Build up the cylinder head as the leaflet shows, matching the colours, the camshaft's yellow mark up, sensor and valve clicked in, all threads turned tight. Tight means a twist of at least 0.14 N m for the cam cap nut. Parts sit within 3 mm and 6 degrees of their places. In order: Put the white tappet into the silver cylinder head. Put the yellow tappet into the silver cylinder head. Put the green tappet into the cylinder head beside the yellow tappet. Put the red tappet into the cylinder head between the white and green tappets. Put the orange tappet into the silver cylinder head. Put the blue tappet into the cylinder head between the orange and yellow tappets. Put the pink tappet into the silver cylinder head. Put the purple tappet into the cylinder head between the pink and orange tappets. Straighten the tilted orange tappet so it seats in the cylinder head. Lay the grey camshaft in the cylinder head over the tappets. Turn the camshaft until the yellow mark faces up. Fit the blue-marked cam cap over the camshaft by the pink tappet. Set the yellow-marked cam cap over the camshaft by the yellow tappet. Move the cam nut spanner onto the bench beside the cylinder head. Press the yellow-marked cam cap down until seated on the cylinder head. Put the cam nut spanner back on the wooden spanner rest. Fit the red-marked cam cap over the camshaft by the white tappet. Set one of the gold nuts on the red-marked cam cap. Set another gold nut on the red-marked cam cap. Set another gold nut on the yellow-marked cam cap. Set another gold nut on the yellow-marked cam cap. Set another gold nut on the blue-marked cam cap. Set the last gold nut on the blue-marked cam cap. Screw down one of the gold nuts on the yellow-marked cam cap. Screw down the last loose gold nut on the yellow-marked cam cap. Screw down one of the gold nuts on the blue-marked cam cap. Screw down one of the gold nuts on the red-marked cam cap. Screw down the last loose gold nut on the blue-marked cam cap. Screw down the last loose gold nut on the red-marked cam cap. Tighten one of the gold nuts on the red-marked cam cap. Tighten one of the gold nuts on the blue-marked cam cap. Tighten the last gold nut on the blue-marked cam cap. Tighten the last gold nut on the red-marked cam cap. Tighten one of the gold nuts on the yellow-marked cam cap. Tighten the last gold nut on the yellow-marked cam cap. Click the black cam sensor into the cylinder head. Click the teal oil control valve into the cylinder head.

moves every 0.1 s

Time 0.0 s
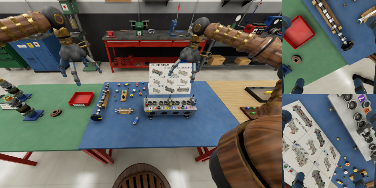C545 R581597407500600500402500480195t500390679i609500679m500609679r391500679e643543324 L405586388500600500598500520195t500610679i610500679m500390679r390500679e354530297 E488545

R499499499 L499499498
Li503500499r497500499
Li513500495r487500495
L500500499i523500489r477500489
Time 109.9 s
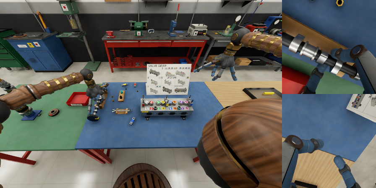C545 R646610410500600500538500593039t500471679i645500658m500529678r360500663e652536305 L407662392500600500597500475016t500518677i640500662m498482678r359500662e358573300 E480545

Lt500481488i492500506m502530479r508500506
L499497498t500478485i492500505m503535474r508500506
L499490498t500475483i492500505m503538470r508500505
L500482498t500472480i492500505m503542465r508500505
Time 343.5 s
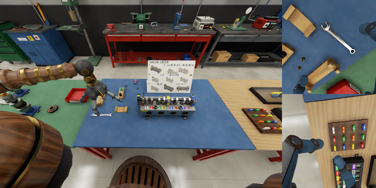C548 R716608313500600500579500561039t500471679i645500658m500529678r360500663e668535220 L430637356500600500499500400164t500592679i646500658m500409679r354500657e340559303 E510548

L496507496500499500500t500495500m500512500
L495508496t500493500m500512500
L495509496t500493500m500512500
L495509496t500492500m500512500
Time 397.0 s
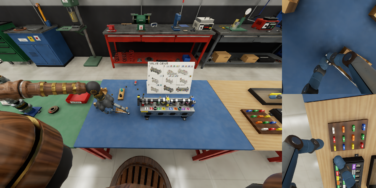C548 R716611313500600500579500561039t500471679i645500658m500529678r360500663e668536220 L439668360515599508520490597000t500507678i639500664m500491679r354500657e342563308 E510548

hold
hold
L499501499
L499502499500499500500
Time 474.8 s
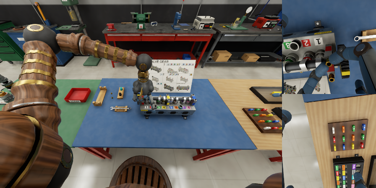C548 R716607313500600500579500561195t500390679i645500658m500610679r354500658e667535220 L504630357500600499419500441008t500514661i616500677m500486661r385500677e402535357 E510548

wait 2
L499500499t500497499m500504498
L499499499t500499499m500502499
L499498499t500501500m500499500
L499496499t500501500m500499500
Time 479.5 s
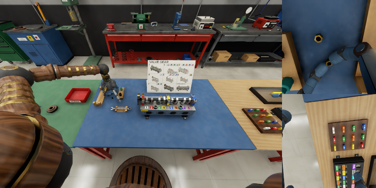C548 R716608313500600500579500561195t500390679i645500658m500610679r354500658e667535220 L430672407499600501427500432011t500515663i646500657m500484663r354500657e362566335 E510548

Lt500497497i494500505m500506495r506500505
Lt500495497i492500506m500507495r508500506
L499499499i492500506r508500506
L499493500i492500506r508500506
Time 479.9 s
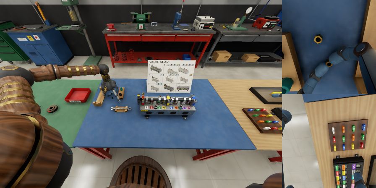C548 R716608313500600500579500561195t500390679i645500658m500610679r354500658e668535220 L430672407499600500427500432009t500514662i639500663m500485661r362500664e362566335 E510548

L500485500i492500506r508500506
L507476500i492500505r508500505
L517468501i492500505r508500505e509483508
L531464502i492500505r508500505e517480515
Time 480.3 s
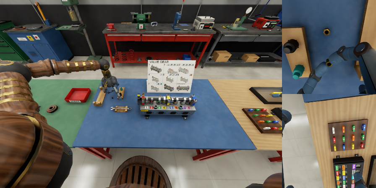C548 R716607313500600500579500561195t500390679i645500658m500610679r354500658e668535220 L435660407499600501427500432009t500514662i629500670m500485661r372500670e363560336 E510548

L542462502i492500505r508500505e524479520
L550464499i492500504r509500504e529482523
L554465497i492500504r509500504e531484523
L556467494i493500504e533486523
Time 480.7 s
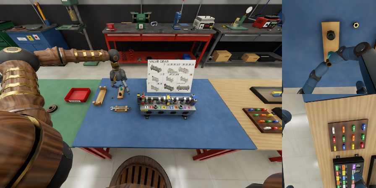C548 R716607313500600500579500561195t500390679i645500658m500610679r354500658e667535220 L457644407499600501427500432009t500514662i619500675m500485661r383500676e374551344 E510548

L557469492e536486523
L557472490e538487522
L557473488e538488520
L557474485e540489519
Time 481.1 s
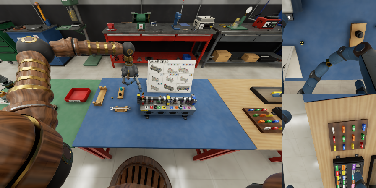C548 R716607313500600500579500561195t500390679i645500658m500610679r354500658e667535220 L483632402499600501427500432009t500514662i616500677m500485661r384500676e390544353 E510548

L558476482500499499500e543489518
L558478480e544490516
L557480478e545492515
L557482476e546492513
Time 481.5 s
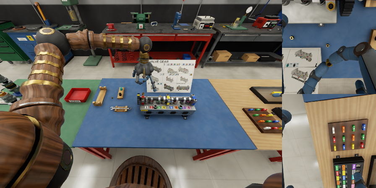C548 R716607313500600500579500561195t500390679i645500658m500610679r354500658e667535220 L508623393499600501428500431009t500514662i616500677m500485661r384500676e408539360 E510548

L557484474e547493511
L556487471e550497510
L555491468500500500500t500496497m498506497e550498508
L552497466e549500506
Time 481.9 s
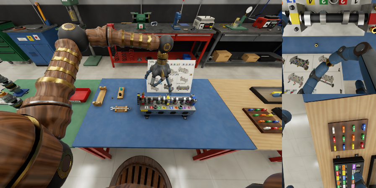C548 R715607313500600500579500561195t500390679i645500658m500610679r354500658e667535220 L533618380498600501428499431009t500514662i616500677m500485662r384500676e429536364 E510548

L547501466e545502504
L538507470e538507503
L528512476e529508502
L515514485
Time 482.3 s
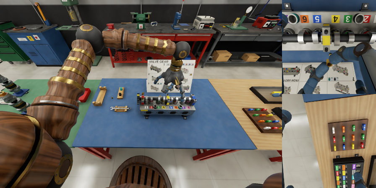C548 R715607313500600500579500561195t500390679i645500658m500610679r354500658e666534220 L549622369498600501428499431009t500514662i616500677m499485662r384500677e445537365 E510548

L505513493
L500508497
Lm500507496
hold
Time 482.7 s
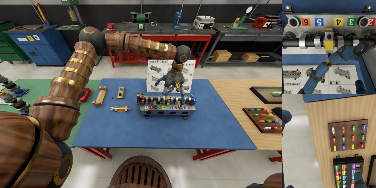C548 R715607313500600500579500561195t500390679i645500658m500610679r354500658e667534220 L550625368499600501428500431008t500514662i616500677m499485662r384500677e447539365 E510548

hold
L498502499
L498505499
L498506499
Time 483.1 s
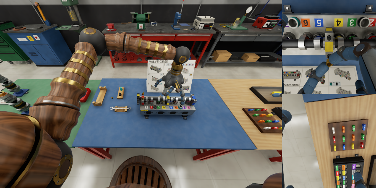C548 R715607313500600500579500561195t500390679i645500658m500610679r354500658e666534220 L550627368499600500428500431008t500514662i616500677m500486662r384500677e446540365 E510548

L499506499500500499500
L499506499
L499505500
L499505500
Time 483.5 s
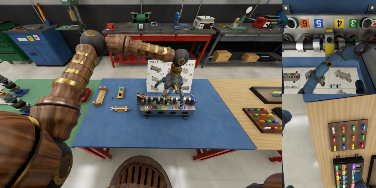C548 R715607313500600500579500561195t500390679i645500658m500610679r354500658e667534220 L550630368500600500428500431008t500514662i616500677m500486662r384500677e446542366 E510548

L499505499
hold
L499501499
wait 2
L499500499t500497498m500504497
L499499499t500499499m500502499
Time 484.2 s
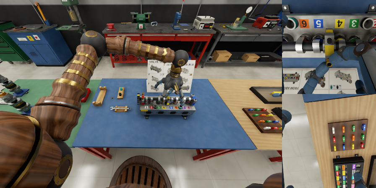C548 R715607313500600500579500561195t500390679i645500658m500610679r354500658e667535220 L550630368500600501428500431008t500514662i616500677m499486662r384500677e446543366 E510548

L499498499t500501500m500499500e504497499
L499496499t500501500m500499500
L499491499t500502500m500498500
L497485500500501500500t500502499m500498499
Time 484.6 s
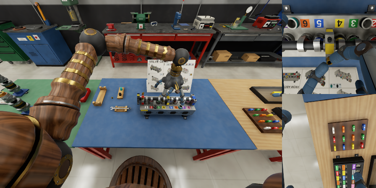C548 R715607313500600500579500561195t500390679i645500658m500610679r354500658e666534220 L550628368500600500428500431012t500516662i616500677m499484662r384500677e446541366 E510548

L489480504499506501500t500505500i507500497m500495500r493500497
L478479509499513502500t500505501i517500491r482500490
L464483515498522503500i517500490r480500489e478495499
L454488518497529504500i515500490m501498501r480500487e472499499
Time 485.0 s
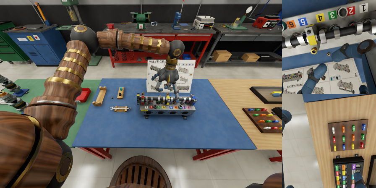C548 R715607313500600500579500561195t500390679i645500658m500610679r354500658e666535220 L538620373496600499413496452022t500521662i632500669m499479662r366500667e439538365 E510548

L449495519495534505500i512500491e472506500
L449500518494537505500i512500491r491500493e473510500
L451504516493538505500e474510499
L453508515493538505500i505500496r497500497e478512499
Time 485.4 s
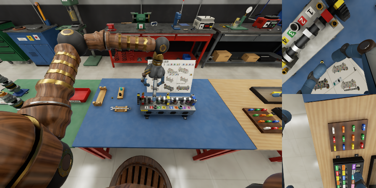C548 R715607313500600500579500561195t500390679i645500658m500610679r354500658e667535220 L517621381488599494401488506022t500521662i644500659m500479663r355500658e424541364 E510548

L454511514492538505500e480514499
L454513513491538504500i501500499r499500499e480515499
L453517514490538503500e479515498
L452520514489537503500t500501500r495500496e481517498
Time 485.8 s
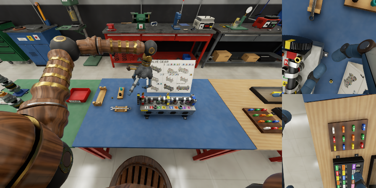C548 R715607313500600500579500561195t500390679i645500658m500610679r354500658e667534220 L496627387479597490422489561023t500521663i644500659m500479663r356500660e413547363 E510548

L454525513489534503500i502500498e483519498
L458528513490531502500r498500498e485519498
L468530509492524501500e490518499
L478528505495516501500
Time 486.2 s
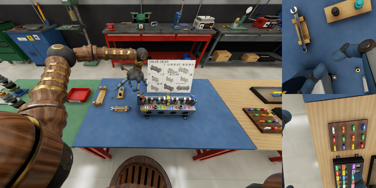C548 R716607313500600500579500561195t500390679i645500658m500610679r354500658e667535220 L480640392472595486453499589023t500522663i644500659m500479663r354500657e405555362 E510548

L490523502498509501500
L497516500
L500508499500501500500
L499502499
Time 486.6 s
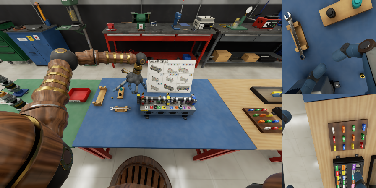C548 R716607313500600500579500561195t500390679i645500658m500610679r354500658e667535220 L479646393470594486459501591023t500522663i644500659m500479663r354500657e405559362 E510548

hold
hold
L504500504501501499500
L511501509501504497500
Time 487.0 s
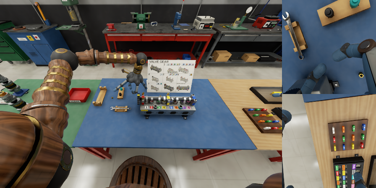C548 R716607313500600500579500561195t500390679i645500658m500610679r354500658e667535220 L481646394471595487460500592023t500522663i644500659m500479663r354500657e406560362 E510548

L520503513500509493500
L528507516501514489500e511510504
Re501502504 L535512519503519485500e510514503
Re501501504 L540516520504523483500e508521503
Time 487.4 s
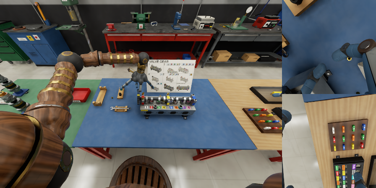C548 R716607313500600500579500561195t500390679i645500658m500610679r354500658e667535220 L495650402486599494483504599023t500522663i644500659m500479663r354500657e410564364 E510548

Re501501504 L537519517504522485500e508523502
L529519513504517488500
L518517507503510492500
L508514503503504496500
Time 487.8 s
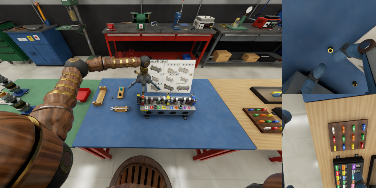C548 R716607313500600500579500561195t500390679i645500658m500610679r354500658e667535219 L506658407499600499505501600023t500522663i644500659m500479663r354500657e412572364 E510548

L501509500
hold
hold
hold
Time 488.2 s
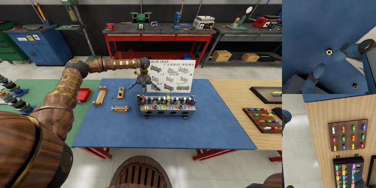C548 R716607313500600500579500561195t500390679i645500658m500610679r354500658e667535219 L507660407500600500506500600023t500522663i644500659m500479663r354500657e412574364 E510548

L499504500
L499511500
L499518499
L499521499500499499500e504511500
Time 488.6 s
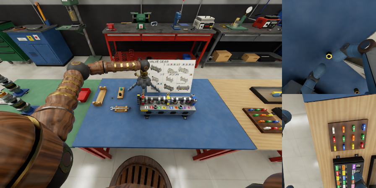C548 R716607313500600500579500561195t500390679i645500658m500610679r354500658e667535220 L507666407500600500505500600023t500522663i644500659m500479663r354500657e413577364 E510548

L499518499
L499513499500500500500
L500507499
hold
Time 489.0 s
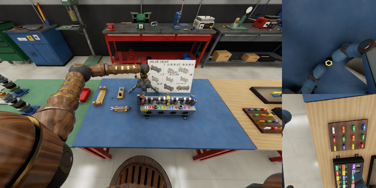C548 R716607313500600500579500561195t500390679i645500658m500610679r354500658e667535220 L507671407500600500505500600023t500522662i644500659m500479663r354500657e413580364 E510548

hold
Lt500498500i502500498m500502500
L498500499t500496500m500505500
Lt500496500
Lt500496500m500505500
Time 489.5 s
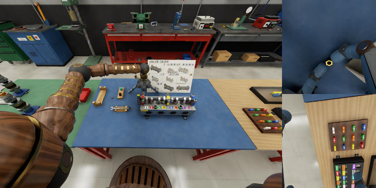C548 R716607313500600500579500561195t500390679i645500658m500610679r354500658e667535220 L507671407500600500505500600016t500518662i643500660m500483663r354500657e413580364 E510548

Lt500496500m500505500
Lt500496500m500505500
Lt500501500m500501500
Lt500499498i501500499m500503497r503500502
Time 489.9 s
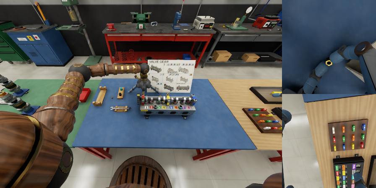C548 R716607313500600500579500561195t500390679i645500658m500610679r354500658e667535220 L507671407500600500505500600011t500516663i643500660m500485663r354500657e413580364 E510548

Lt500497497i498500502m499506495r507500506
L499499500t500495497i493500505m499506495r508500506
L499491499i492500507r508500506
L500482499i492500506r508500506
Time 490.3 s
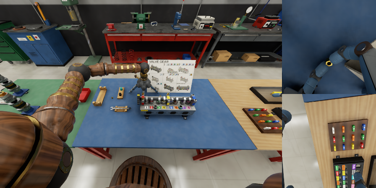C548 R716607313500600500579500561195t500390679i645500658m500610679r354500658e667535219 L507669407500600500505500600009t500515662i634500667m500487661r363500664e413579364 E510548

L500473499i495500504m500506497r508500505
L500465498i495500503r508500505e501482502
L503456494500499500500r508500505e501474502
L508449488500496500500t500496497i498500501r508500505e503472502
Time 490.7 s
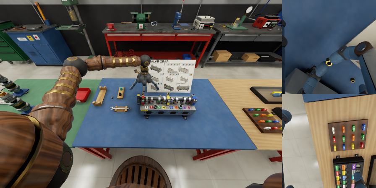C548 R716607313500600500579500561195t500390679i645500658m500610679r354500658e667534219 L508652406500600501503499600009t500515662i624500674m501487662r373500671e412571364 E510548

L515449479499491500500r508500504e508474502
L521452472499487500500m499506496r508500504e513475503
L526458465499483500500r507500504
L529463461499480500500
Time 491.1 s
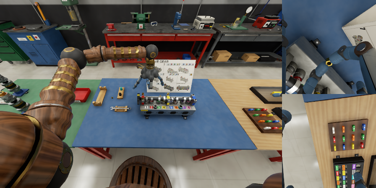C548 R716607313500600500579500561195t500390679i645500658m500610679r354500658e667534220 L518632393501600500481500598009t500515662i624500674m501487662r382500676e415559365 E510548

L531468459499479500500e525482504
L533472457499479500500e529483504
L535478455499479500500e533486504
L536483454499479500500e535487503
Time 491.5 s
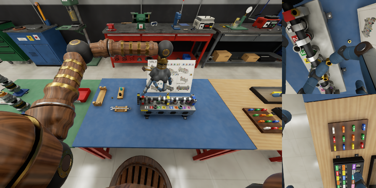C548 R715607313500600500579500561195t500390679i645500658m500610679r354500658e667535220 L533622374500600500451500587009t500515662i624500674m501487662r383500677e426552367 E510548

L535489456500481500500e536489502
L534495460500484500500e537496502
L529503469499488499500e533500501
L523509478499492499500
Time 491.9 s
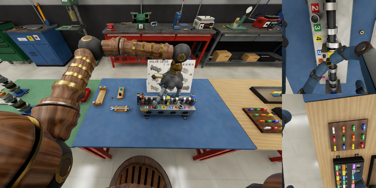C548 R715607313500600500579500561195t500390679i645500658m500610679r354500658e666534220 L547621359500600500433500574009t500515662i624500674m501487662r383500677e441547367 E510548

L513512487499496499500
L504512494500498499500
L499508499
hold
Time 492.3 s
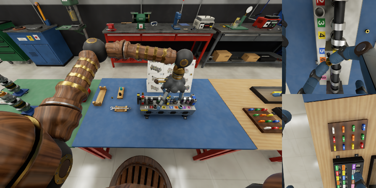C548 R715606313500600500579500561195t500390679i645500658m500610679r354500658e666534220 L549625357500600500431500572009t500515662i624500674m501487662r383500677e445550367 E510548

hold
hold
L499501498
L499504498499500500500
